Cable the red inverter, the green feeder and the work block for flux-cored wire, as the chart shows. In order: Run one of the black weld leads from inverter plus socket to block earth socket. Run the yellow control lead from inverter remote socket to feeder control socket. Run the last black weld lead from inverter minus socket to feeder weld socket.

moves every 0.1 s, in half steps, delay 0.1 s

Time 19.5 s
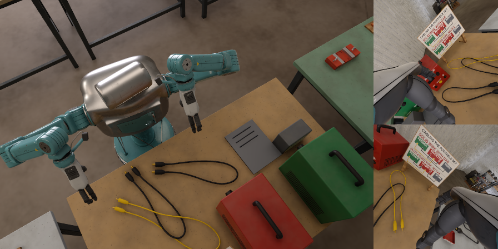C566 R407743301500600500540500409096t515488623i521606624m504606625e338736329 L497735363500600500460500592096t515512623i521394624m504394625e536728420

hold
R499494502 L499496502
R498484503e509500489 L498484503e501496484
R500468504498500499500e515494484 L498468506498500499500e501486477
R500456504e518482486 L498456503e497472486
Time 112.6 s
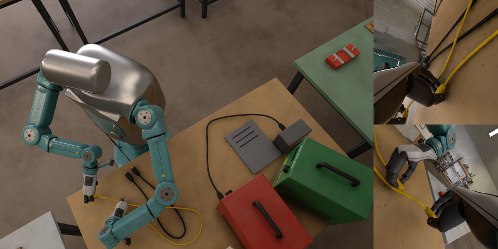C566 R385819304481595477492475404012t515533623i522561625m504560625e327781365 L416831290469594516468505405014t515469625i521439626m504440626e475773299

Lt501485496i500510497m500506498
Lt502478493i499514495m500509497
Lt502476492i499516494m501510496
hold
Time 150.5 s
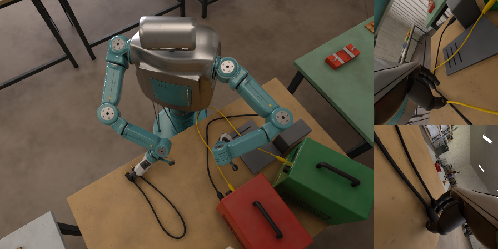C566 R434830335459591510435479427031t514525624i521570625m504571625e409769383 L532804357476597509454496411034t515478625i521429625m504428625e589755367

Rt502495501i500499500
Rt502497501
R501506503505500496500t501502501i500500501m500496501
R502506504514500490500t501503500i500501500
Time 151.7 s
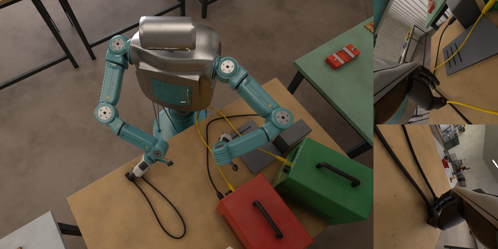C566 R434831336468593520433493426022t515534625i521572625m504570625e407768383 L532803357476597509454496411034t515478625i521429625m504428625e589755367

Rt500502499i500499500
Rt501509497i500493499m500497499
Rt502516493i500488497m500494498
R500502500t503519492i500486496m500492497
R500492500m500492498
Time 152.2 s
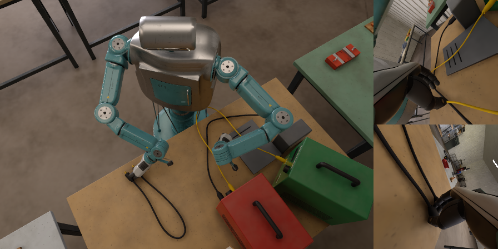C566 R434831336468593520433493426019t515537624i521571625m504570625e407768383 L532803357476597509454496411034t515478625i521429625m504428625e589755367

R500476500t502518493i500487497
R487458499498498499500t501515495i500490498m500495499
R469448500497494498500t501513496i500492499
R442452499497490493500t501514495i499491498
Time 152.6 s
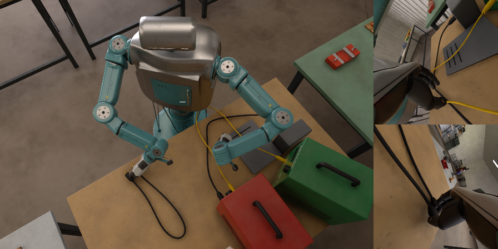C566 R433826336468593520434493425018t515537624i521570625m504569625e405766383 L532804357476597509454496411034t515478625i521429625m504428625e589755367

R417466497497486489500t502517494i499489498m500494499
R402474498502484482500t502519493i499488497m500494498e390468544
R400478501507484478500e391466557
R403478500510484473500e403472564
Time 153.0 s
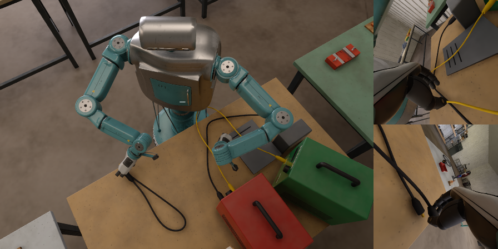C566 R418819336474595516441497419018t515537624i521570625m504569625e386760389 L532804357476597509454496411034t515478625i521429625m504428625e589755367

R405478501513484472500m500494498e415476567
R416482502510486476500e435482558
R434486499507488481500e455486545
R461490499505494489500
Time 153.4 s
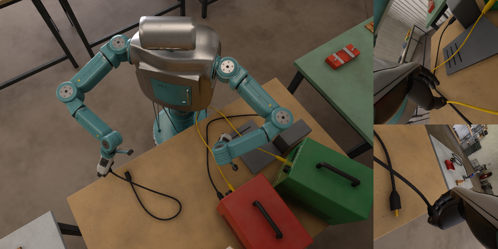C566 R399814336489597522451514414018t515537624i521570625m504569625e368755402 L532803357476597509454496411034t515478625i521429625m504428625e589755367

R484496499503498495500
hold
hold
hold
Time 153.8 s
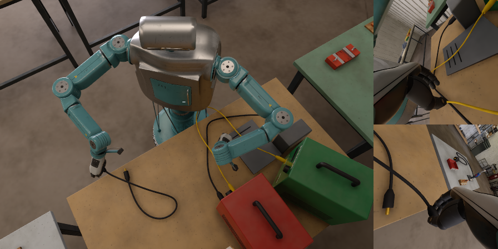C566 R394813336494597524455519413018t515537624i521570625m504569625e365754405 L532804357476597509454496411034t515478625i521429625m504428625e589755367

hold
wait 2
R502500501
R504500500 B501499499
R506500502 B502498499
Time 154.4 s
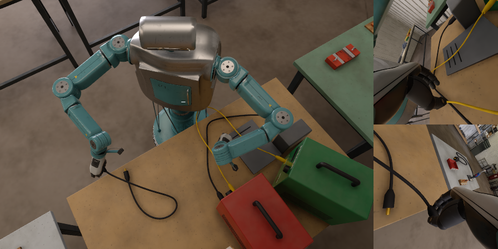C566 R395813336494597524455519413018t515537624i521570625m504569625e365754405 L532803357476597509454496411034t515478625i521429625m504428625e589755367

R508500503 B503498498
R512500503500498500500 B504497498
R515498502 B505497497
R517500503 B505496497
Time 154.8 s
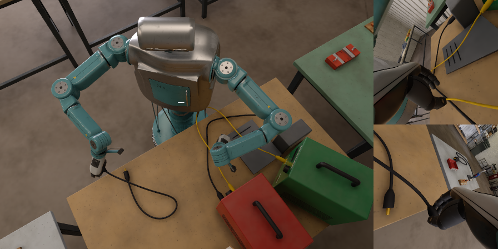C566 R395813336494597524455518413018t515537624i521570625m504569625e364754404 L530803356476597509454496411034t515478625i521429625m504428625e587755366

R518500505 B506495496
R521500504500498500500 B506495496
R521500504 B507494495
R526500504500498500500 B508494495
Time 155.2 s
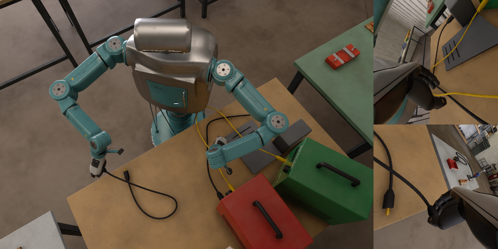C566 R394813336494597524455518413018t515537624i521570625m504569625e362754402 L526803353476597509453496412034t515478625i521429625m504428625e584755362

R527498505499498497500 B508493494
R529500506501496498500 B509493494
R531500508500496500500 B510493494
R533500507t501519493i500488497 B510492494
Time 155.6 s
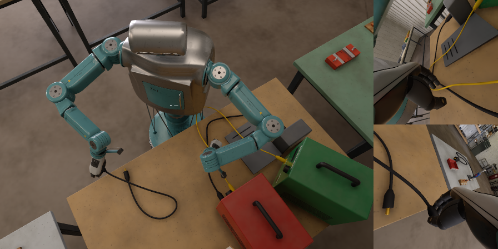C566 R394813336494597524455519413018t515537624i521570625m504569625e359755400 L521803349476597509451496413034t515478625i521429625m504428625e578755358

R535500508500498500500 B510491493
R535500508 B511491492
R537500509500496500500 B512491492
R541500507e512496484 B512491492
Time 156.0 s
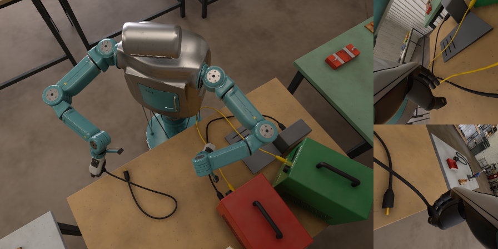C566 R394813336494597524455518413018t515537624i521570625m504569625e355756397 L513803345476597510449496414034t515478625i521429625m504428625e572755353

R540500508501496498500 B512490492
R541498509501496498500 B512490492
R541498509500496500500 B512490492
R542500508500496500500 B513490492
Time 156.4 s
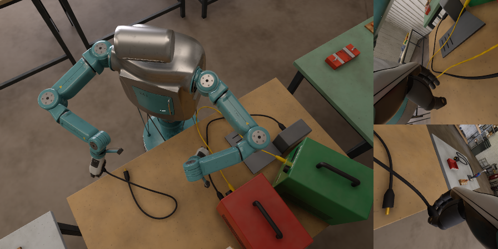C566 R394813336494597524455519413018t515537624i521570625m504569625e351756393 L505803340477597511447496415034t515478625i521429625m504428625e563755346

R541500509500496500500 B513489491
R541500509 B513489491
R543500511500496500500 B513489491
R546500510500496500500 B514490491
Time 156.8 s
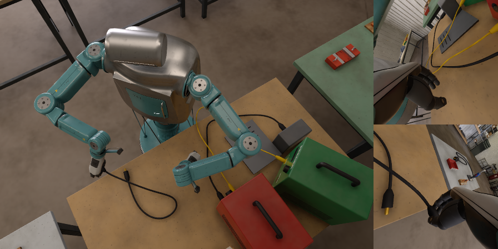C566 R394813336494597524455519413018t515537624i521570625m504569625e348757388 L496803336477597511445496417034t515478625i521429625m504428625e555755340

R546500510500496500500 B514490491
R544500509500496500500 B513489491
R541498509 B513489491
R543498511501496498500e523498482 B513489492
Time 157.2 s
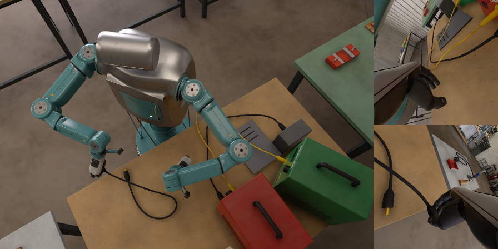C566 R394813336494597524455518412018t515537624i521570625m504569625e345758383 L486804331477597512442496418034t515478625i521429625m504428625e545755334

R542500508501496498500 B513490492
R542500508500496500500 B513490492
R541500509 B512490491
R540500508500496500500 B512490492
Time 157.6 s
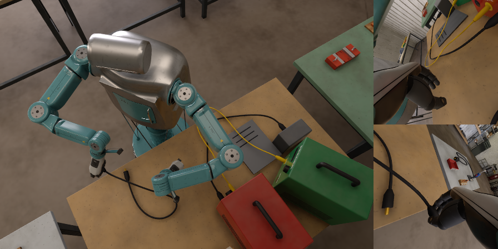C566 R394813336494597524455519412018t515537624i521570625m504569625e342758379 L477804327477597512440496420034t515478625i521429625m504428625e536755328

R537500509 B512491492
R537500509500496500500 B511491493
R535500508 B511491493
R535498508498498499500 B511492493
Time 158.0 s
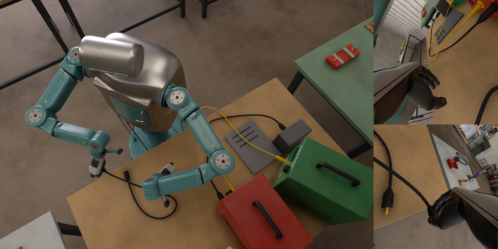C566 R394813336493597524455519412018t515537624i521570625m504569625e340760375 L469804323478597513439496421034t515478625i521429625m504428625e528755323

R533500507499498497500 B510492493
R532500506500498500500 B509492494
R529498506500498500500 B509493494
R526498507500496500500t502518493i499487496m501494498 B508494494
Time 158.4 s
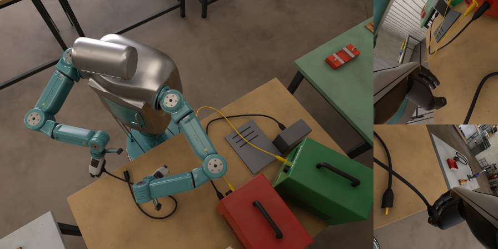C566 R394813336494597524455518413018t515537624i521570625m504569625e339761372 L462803320478597513437496422034t515478625i521429625m504428625e520755319

R524500503 B507494495
R523500505 B507494496
R520500506500498500500e515496491 B507495496
R517500503e511494493 B506496496
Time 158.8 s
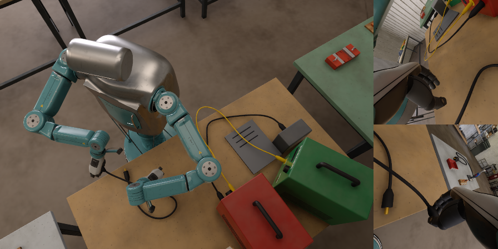C566 R394813336494597524455518413018t515536624i521570625m505569624e338762370 L457803318478597514436496423034t515478625i521429625m504428625e515755316

R515500502 B505496497
R514498504 B504497497
R512500503 B503497498
R509500501 B502498498
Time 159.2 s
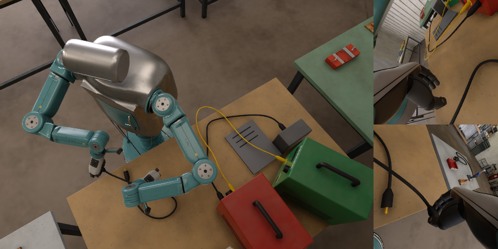C566 R393813336494597524455519413018t515536624i521570625m505569624e338761369 L453803317478597514435496424034t515478625i521429625m504428625e511755314

R506500502500498500500 B502499499
hold
hold
hold
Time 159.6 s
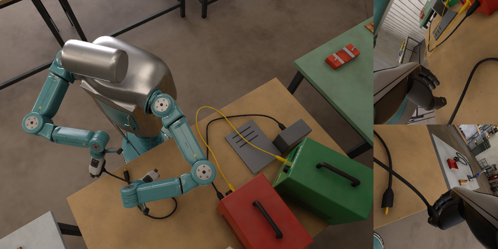C566 R394814336494597524455519412018t515536624i521570625m505569624e338761368 L452804316478597514435496424034t515478625i521429625m504428625e510755313

R500498500
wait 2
L479510508503502499500
L457520516507506500500
L431530523511510502500e433522475
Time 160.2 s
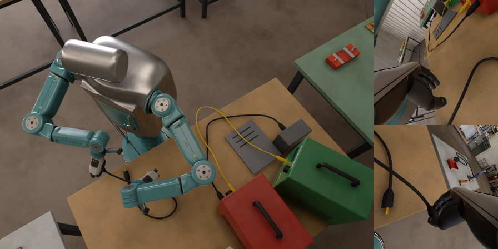C566 R394813336494597524455519412018t515536624i521570625m505569624e338761368 L451804317478597515435497424034t515478625i521429625m504428625e508756312

L415536529513512501500e418518472
L409540532513512501500e409522476
L411540532513512501500e406530484
L425534526512510503500
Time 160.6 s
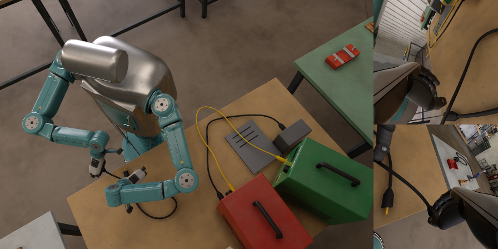C566 R394813336494597524455519412018t515536624i521570625m505569624e338761368 L434811323480595525429503430034t515478625i521429625m504428625e492761307

L442526520508506503500
L469514511503504502500
hold
hold
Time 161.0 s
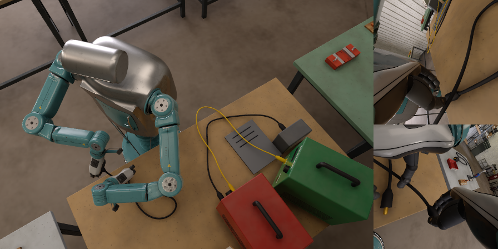C566 R394813336494597524455519412018t515536624i521570625m505569624e338761368 L422817327480593532425507434034t515477625i521429625m504428625e479766306

L500500500
hold
L499504502500504500500t499501500
L496510502500512500500e484496499
